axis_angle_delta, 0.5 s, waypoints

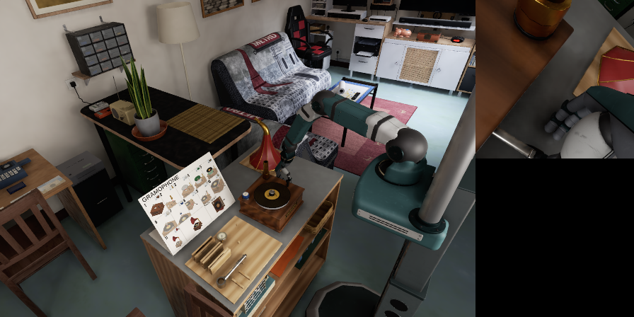R 566 -163 32, -46 1 -89, 88 -10 -46, 30, tips 15 24 124, 23 69 125, 6 70 126. Base. Camera -7 891 1107, 52 -60 -60, -79 -61 -7

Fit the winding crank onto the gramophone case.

position: -0.3 -0.3 2.4; rotation: -0.21 -0.83 -0.51 1.0; gripper: 2.1; thumb: 0.0 0.5 0.0; index: 0.0 -0.4 0.0; middle: 0.0 -0.6 0.0
base: 0.0 0.0 0.0
